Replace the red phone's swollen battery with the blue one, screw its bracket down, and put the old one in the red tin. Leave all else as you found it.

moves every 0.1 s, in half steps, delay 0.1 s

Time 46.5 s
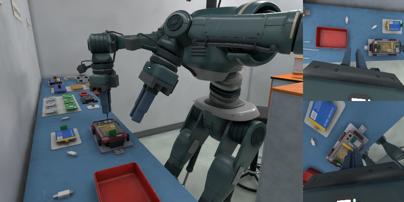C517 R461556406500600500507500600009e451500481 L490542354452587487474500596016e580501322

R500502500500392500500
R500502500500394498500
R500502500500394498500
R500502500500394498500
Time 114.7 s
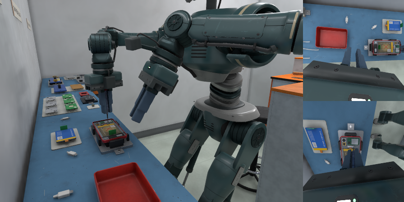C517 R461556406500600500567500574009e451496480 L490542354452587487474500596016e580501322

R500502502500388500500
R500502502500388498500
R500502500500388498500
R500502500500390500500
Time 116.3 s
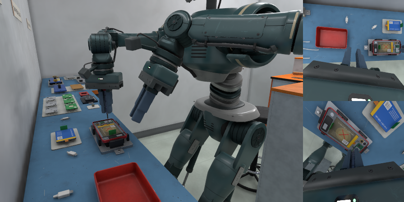C517 R461556406500600500403500526009e451497480 L490542354452587487474500596016e580501322

R500502500500526500500
R500498500
R500492500
R500490500
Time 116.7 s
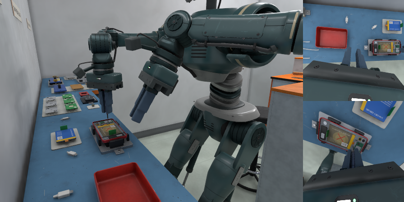C517 R461556406500600500410500544009e451497480 L490542354452587487474500596016e580501322

R498492500500506500500
R496496498500534500500
R494498496500562500500
R494500496500576500500
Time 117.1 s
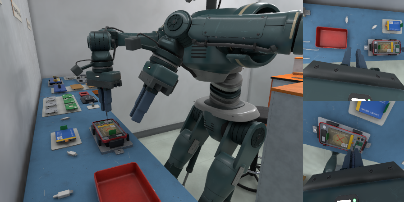C517 R461554406500600500419500559009e451496480 L490542354452587487474500596016e580501322

R492498496500578500500
R492498496500576500500
R492498496500576500500
R492500496500578502500
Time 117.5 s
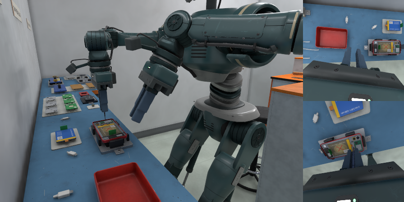C517 R459554405500600500464500593009e451496480 L490542354452587487474500596016e580501322

R494502496500578502500
R494502496500578500500
R492502496500578500500e502492494
R492502496500576500500
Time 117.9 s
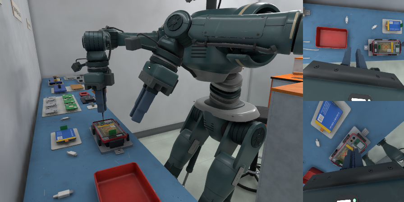C517 R458554404500600500522500598009e451496479 L490542354452587487474500596016e580501322

R494502498500572500500
R496500498500546500500
hold
R500500500
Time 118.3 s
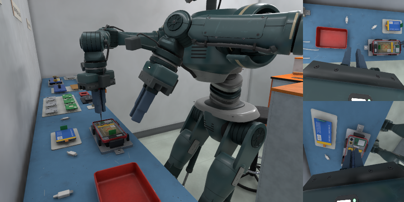C517 R457555403500600500559500580009e451495479 L490542354452587487474500596016e580501322

hold
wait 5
R500504500
R500506500
R500508500
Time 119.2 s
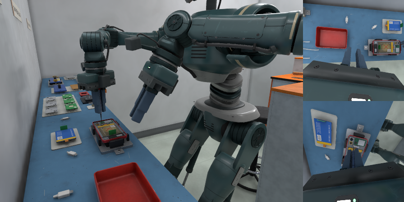C517 R457555404500600500559500581009e451495479 L490542354452587487474500596016e580501322

R500508500500508500500
R500504500502546500500
R500502500502588500500
R500502500500610502500
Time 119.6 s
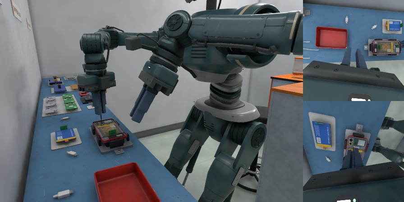C517 R457556404500600500570500572009e451496478 L490542354452587487474500596016e580501322

R500502500500612502500
R500502500500612502500
R500502500502612500500
R500502500502614500500
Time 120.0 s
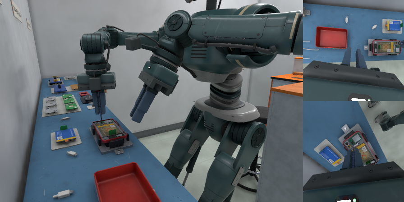C517 R457556404500600500600500498009e451495479 L490542354452587487474500596016e580501322

R500502500500606502500
R500502500500566502500
R500502500500516500500
R500502500500458500500
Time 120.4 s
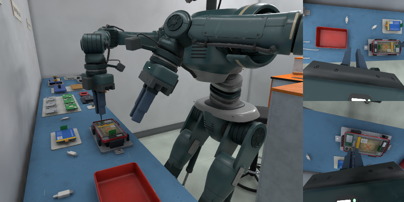C517 R457556403500600500575500434009e451494478 L490542354452587487474500596016e580501322

R500502500500412500500
R500502500500390498500
R498502500500384498500
R500502500500384500500
